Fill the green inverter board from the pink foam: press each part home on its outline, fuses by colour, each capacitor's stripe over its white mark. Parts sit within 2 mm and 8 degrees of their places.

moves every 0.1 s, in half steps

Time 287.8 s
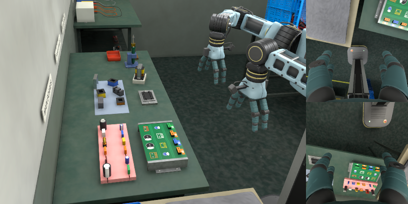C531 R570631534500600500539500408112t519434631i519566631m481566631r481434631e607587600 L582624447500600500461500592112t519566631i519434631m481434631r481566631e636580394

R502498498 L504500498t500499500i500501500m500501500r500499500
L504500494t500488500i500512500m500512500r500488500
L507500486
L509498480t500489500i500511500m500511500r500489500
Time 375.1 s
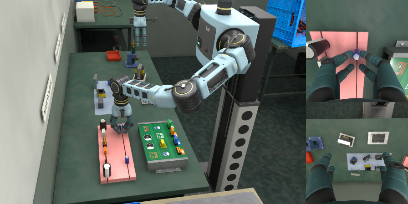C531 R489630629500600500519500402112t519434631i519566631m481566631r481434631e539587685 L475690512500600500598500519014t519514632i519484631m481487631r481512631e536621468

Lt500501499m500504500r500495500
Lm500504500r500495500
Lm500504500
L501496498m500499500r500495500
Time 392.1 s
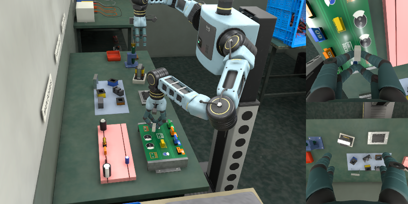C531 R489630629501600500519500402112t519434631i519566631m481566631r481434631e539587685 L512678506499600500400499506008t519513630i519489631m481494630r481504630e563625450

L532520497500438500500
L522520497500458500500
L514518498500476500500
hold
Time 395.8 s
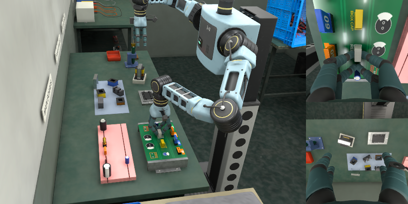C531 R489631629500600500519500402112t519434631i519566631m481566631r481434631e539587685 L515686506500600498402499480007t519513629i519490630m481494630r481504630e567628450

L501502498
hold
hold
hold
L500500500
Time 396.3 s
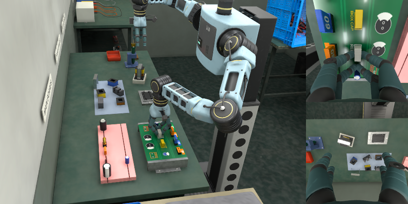C531 R489630629500600500519500402112t519434631i519566631m481566631r481434631e539587685 L515685506500600499402500480008t519513629i519490630m481494630r481504630e567628450

L500498500
L500496500
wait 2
Lt500487495i500522488m500520488r500479487
Lt500495499i500508497m500507497r500492497
Lt500501500i500499500m500499500r500501500
Lt500503500i500497500m500497500r500503500
L503500500t500505500i500496500m500496500r500505500
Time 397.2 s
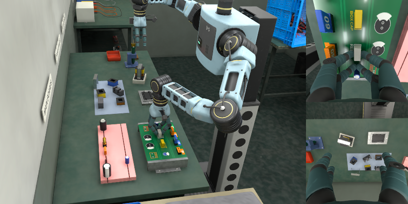C531 R489630629500600500519500402112t519434631i519566631m481566631r481434631e539587685 L515685506500600500402500480012t519515630i519487631m481492631r481506631e567627450

L503500500
Lt500501500
Lt500498500i500497500m500492500r500510500
Lt500499501i500497500
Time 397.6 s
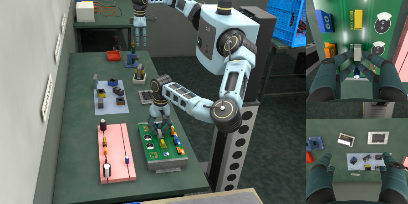C531 R489630629501600500519500402112t519434631i519566631m481566631r481434631e539587685 L515685506500600500402500480018t519518630i519484631m481488631r481511631e567627450

Lt500501501m500493500
Lr500504500
Li500499500
hold
hold
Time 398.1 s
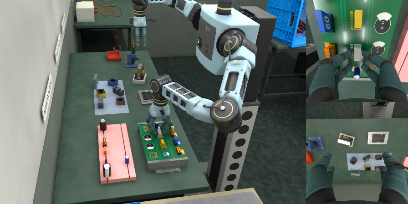C531 R489630629501600500519500402112t519434631i519566631m481566631r481434631e539587685 L515685506500600500402500480021t519518631i519481631m481481631r481519631e567627450

L501488498t500505500i500496500m500496500r500505500
L498476496
L484462481500496500500r500504500
L467456460500492500500i500498500
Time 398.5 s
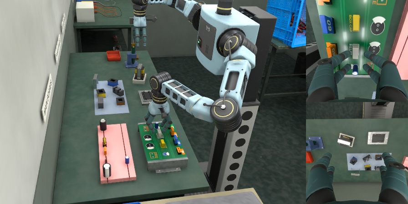C531 R489630629500600500519500402112t519434631i519566631m481566631r481434631e539587685 L513680504500600500402500479029t519523631i519478631m481478631r481523631e567626449

L443460433500488500500
L424468408500484500500
L410480393500480500500
L408488389500478500500
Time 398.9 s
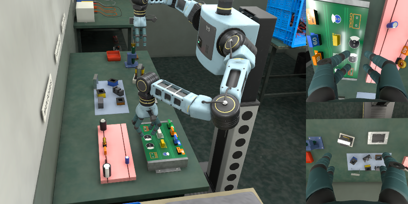C531 R489630629500600500519500402112t519434631i519566631m481566631r481434631e539587685 L500675488501600500405501469030t519523631i519477631m481477631r481523631e565622448

L413496395500480500500
L421500406499482502500
L436506422499484502500
L449508437499488502500
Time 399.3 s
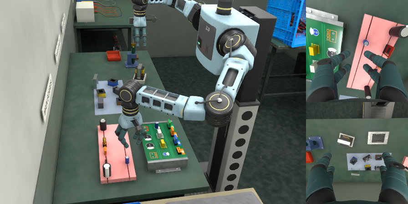C531 R489630629500600500519500402112t519434631i519566631m481566631r481434631e539587685 L486676472501600501409502459030t519523631i519477631m481477631r481523631e559621449

L467510458499492502500
L479510474
L491508488498498503500
L498504496
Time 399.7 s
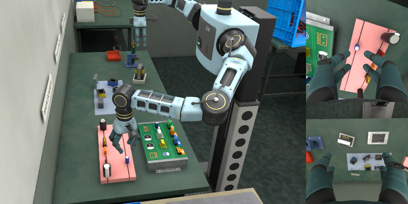C531 R489630629500600500519500402112t519434631i519566631m481566631r481434631e539587685 L482677467500600500410501457030t519523631i519477631m481477631r481523631e557621451

hold
hold
hold
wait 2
L503506500
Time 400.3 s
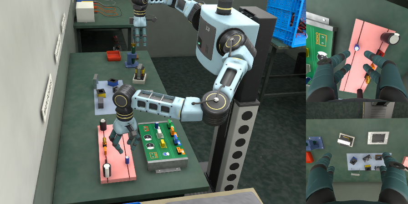C531 R489630629501600500519500402112t519434631i519566631m481566631r481434631e539587685 L482677467500600500410500456030t519523631i519477631m481477631r481523631e557621451

L503514500
L503528502
L503536502
L503542502
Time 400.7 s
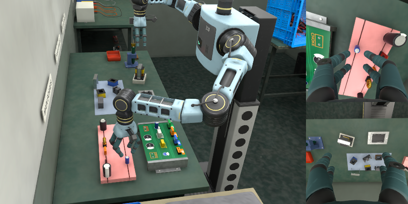C531 R489630629501600500519500402112t519434631i519566631m481566631r481434631e539587685 L482683468500600500410500456030t519523631i519477631m481477631r481523631e557622451

L503542500
L503536500
L503526500
L502514501
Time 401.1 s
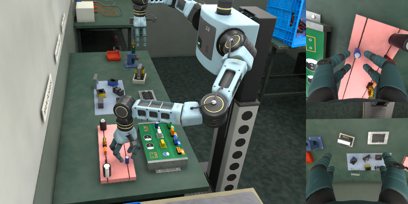C531 R489630629500600500519500402112t519434631i519566631m481566631r481434631e539587685 L482689467500600500410500456030t519523631i519477631m481477631r481523631e557624452

hold
hold
hold
L501502498t500496500i500505500m500504500r500495500
L501506498
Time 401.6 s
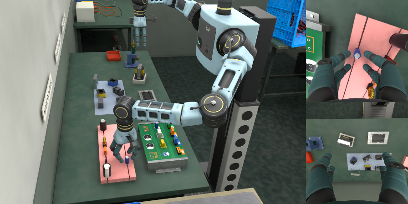C531 R489630629501600500519500402112t519434631i519566631m481566631r481434631e539587685 L482689468500600500410500456027t519522631i519479631m481479631r481521631e557625453

Lt500496500i500505500m500504500r500495500
L502506501t500496500i500505500m500504500r500495500
Lt500496500i500505500m500504500r500495500
Lt500496500i500505500m500504500r500495500
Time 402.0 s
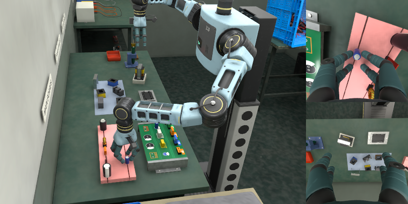C531 R489630629501600500519500402112t519434631i519566631m481566631r481434631e539587685 L482691468500600500410500456016t519517631i519485631m481483631r481516631e557625453

L503498500t500496500i500505500m500504500r500495500
Lt500496500i500505500m500504500r500495500
Lt500501500i500500499m500504500r500495500
Li500500499m500504500r500495500
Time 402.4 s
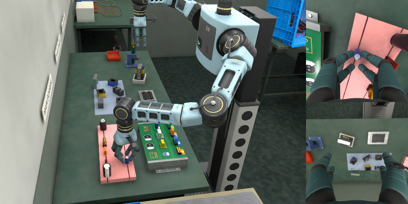C531 R489630629501600500519500402112t519434631i519566631m481566631r481434631e539587685 L482690468500600500410500456014t519516631i519486631m481488631r481510631e557625453

Lm500504500r500495500
Lm500504500r500495500
L503496500t500497499i500505499m500503499r500496498
L503492500t500489496i500516493m500514493r500486492
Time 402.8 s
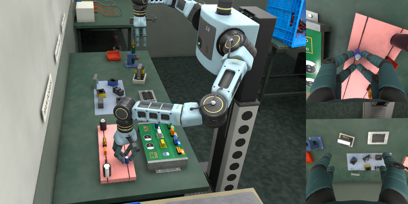C531 R489630629501600500519500402112t519434631i519566631m481566631r481434631e539587685 L482690468500600500410500456013t519516631i519487631m481491630r481505631e557625453

L502482501t500482492i500526487m500523486r500477485
L500474500t500480491i500528484m500526484r500475483
L500472500t500482491
L503474500t500482492m500524485
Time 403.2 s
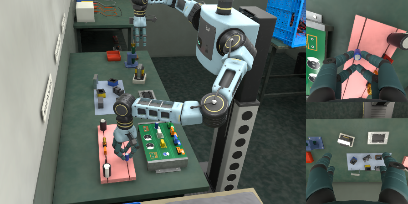C531 R489630629501600500519500402112t519434631i519566631m481566631r481434631e539587685 L482686468500600500410500457010t519514630i519488630m481494629r481504629e557624452

L503484500
hold
hold
hold
L509494502501506498500
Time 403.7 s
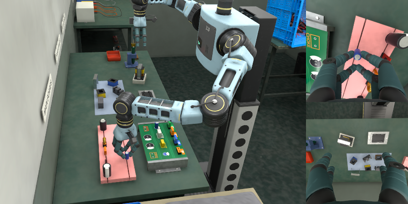C531 R489630629501600500519500402112t519434631i519566631m481566631r481434631e539587685 L482685468500600500410500457010t519514630i519488630m481494629r481504629e557623452

L518488503501516498500
L537484508500536500500
L554484511500554500500
L574486515500574500500
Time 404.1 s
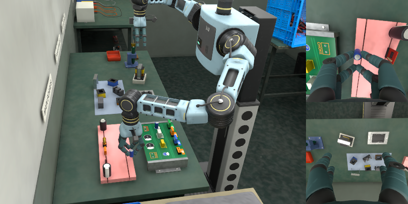C531 R489630629501600500519500402112t519434631i519566631m481566631r481434631e539587685 L489682469500600500402500479010t519514630i519488630m481494629r481504629e561621449

L587488517500590500500
L595490516501598498500
L599492514501602498500
L596494512501602498500
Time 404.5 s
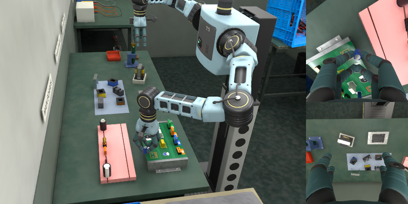C531 R489630629501600500519500402112t519434631i519566631m481566631r481434631e539587685 L505681472500600499407500537009t519514630i519488630m481494629r481504629e573615442

L594496511501600498500
L588500509501594498500
L579502504501584498500
L565504503501570498500
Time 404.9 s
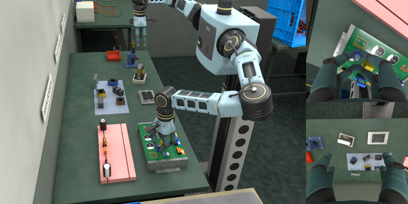C531 R489630629501600500519500402112t519434631i519566631m481566631r481434631e539587685 L520681473500600500441500581009t519514630i519488630m481494629r481504629e584606438

L550506503500554497500
L534508501501538498500
L522508501500524500500
L513506500500512500500
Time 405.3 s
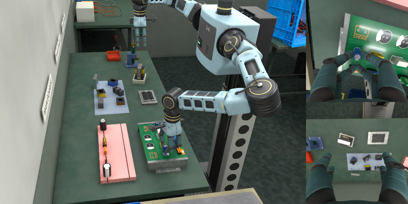C531 R489630629501600500519500402112t519434631i519566631m481566631r481434631e539587685 L525682473500600500461500592009t519514630i519488630m481494629r481504629e588602437

L504502501
hold
hold
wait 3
L503502500
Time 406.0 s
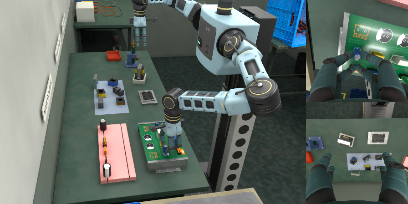C531 R489630629501600500519500402112t519434631i519566631m481566631r481434631e539587685 L525682473500600500462501592009t519514630i519488630m481494629r481504629e588602437

L503504500499500502500
L503506500t500483492i500528483
L504506501
L504508501
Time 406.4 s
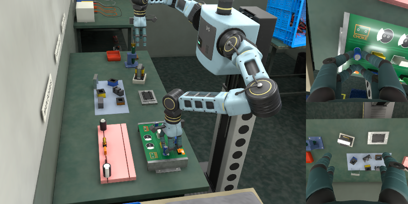C531 R489630629501600500519500402112t519434631i519566631m481566631r481434631e539587685 L526683473500600499462501592009t519514630i519488630m481494629r481504629e588602438

L503508500
L503510500
L503510500
L503510500
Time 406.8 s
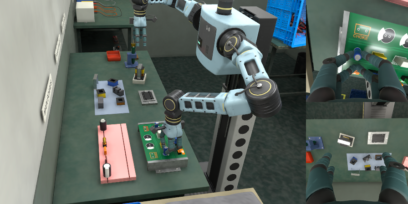C531 R489630629500600500519500402112t519434631i519566631m481566631r481434631e539587685 L526684473499600499462501592009t519514630i519488630m481494629r481504629e588602438

hold
hold
L503514500
L503518500
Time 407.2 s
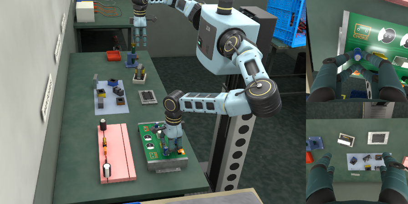C531 R489631629500600500519500402112t519434631i519566631m481566631r481434631e539587685 L526685473499600499462501592009t519514630i519489630m481494629r481504629e588602438

L503520500
L503522500
L502522497i500527485
L504518498
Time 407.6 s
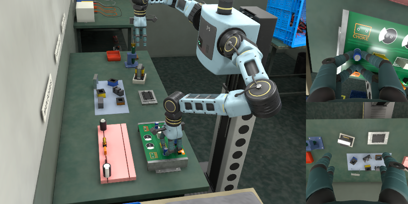C531 R489630629500600500519500402112t519434631i519566631m481566631r481434631e539587685 L526686473498600499462501592009t519513629i519488629m481494629r481504629e588603438

L504518498
hold
L501508498501500496500
L501502498
L501500498
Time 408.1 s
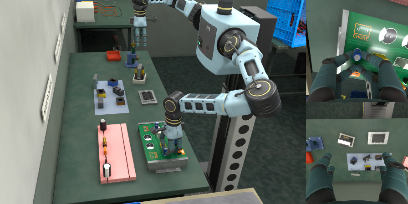C531 R489631629500600500519500402112t519434631i519566631m481566631r481434631e539587685 L526686473499600498462501592009t519513629i519488629m481494629r481504629e588603438

hold
hold
hold
L502500501
L500496500
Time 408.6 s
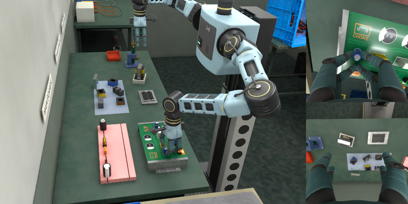C531 R489630629500600500519500402112t519434631i519566631m481566631r481434631e539587685 L526686473500600499462501592009t519513629i519488630m481494629r481504629e587603438

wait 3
Lt500487495i500521490m500519490r500481489
Lt500495498i500508497m500507497r500493497
Lt500501500i500499500m500499500r500501500
Lt500503500i500497500m500497500r500503500
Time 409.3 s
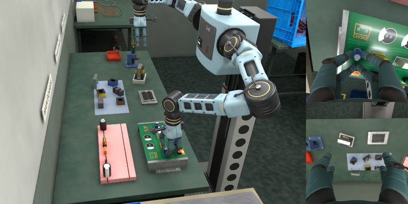C531 R489630629500600500519500402112t519434631i519566631m481566631r481434631e539587685 L526685473500600499462501592013t519515630i519486630m481492630r481505630e587603438

Lt500504500i500496500m500496500r500505500
hold
L503500500m500496500r500504500
Lt500500501i500498500m500493501r500510501
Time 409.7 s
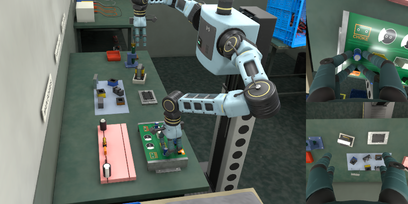C531 R489630629501600500519500402112t519434631i519566631m481566631r481434631e539587685 L525685473500600499462501592019t519518630i519483630m481488630r481510630e587603438

Lt500501501i500498500m500493501r500510501
Li500498501m500494501
Li500498501m500496501r500505501
hold
Lt500501500i500499500m500498500
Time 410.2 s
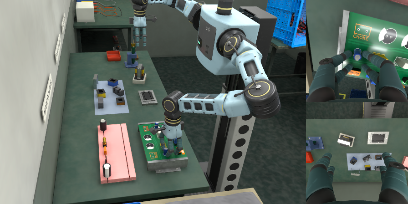C531 R489630629501600500519500402112t519434631i519566631m481566631r481434631e539587685 L526685473500600499462501592023t519519631i519480631m481481631r481519631e587603438

hold
L502498501m500499500
L497488500500504500500
L490478497500512500500
L470468490500530500500
